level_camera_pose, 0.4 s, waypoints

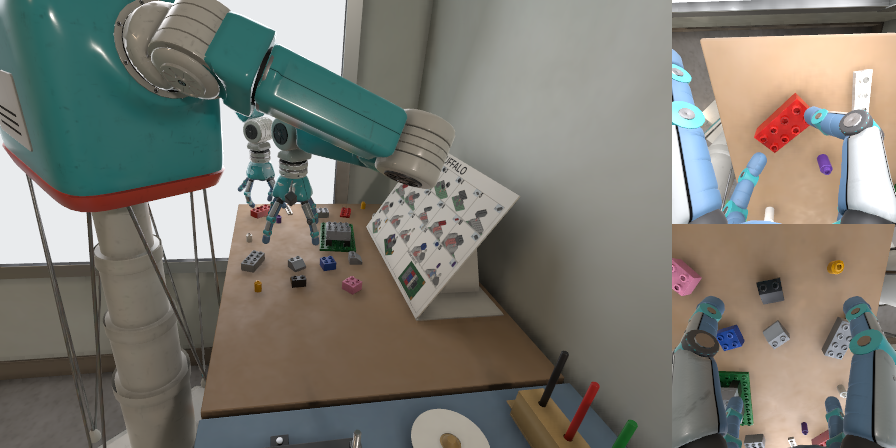R -75 367 750, -1 100 1, -75 -1 66, 126, tips 0 -73 123, 72 0 123, 0 72 123, -72 0 123. L -201 433 1065, 0 100 0, 60 0 80, 53, tips 0 33 123, 97 0 108, 0 -34 123, -96 0 109. Base. Camera 478, 3 42 91, 100 -6 0
R481592437499600501425499566126t500500500i500500500m500500500r500500500 L450608516500600500560500580053t500500500i500500500m500500500r500500500 B500500500

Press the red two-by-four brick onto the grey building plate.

L450611516500600500560500580054r499500499
